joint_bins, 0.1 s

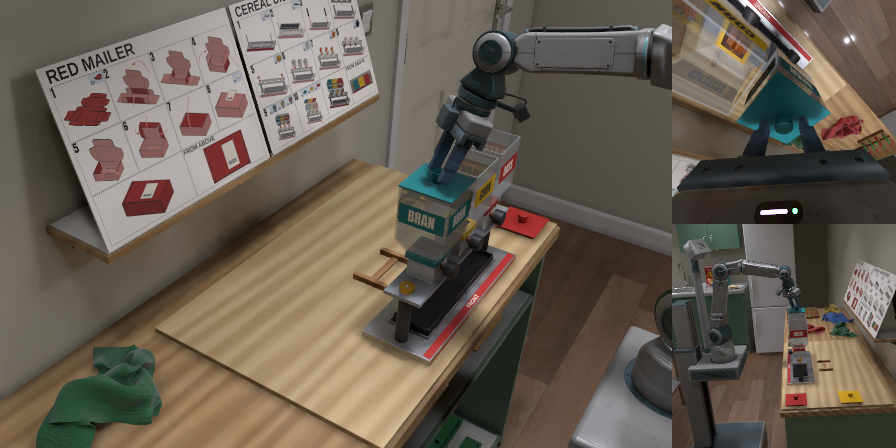R joints 25 4 26 98 14 65 130, 524 53 362, 23 26 -94, -72 69 2, 41. Torso joints 481. Base. Camera 52 1110 967, 46 -71 -54, -82 -56 4

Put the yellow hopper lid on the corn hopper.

131 127 126 124 131 133 125 96 128 128 128 128
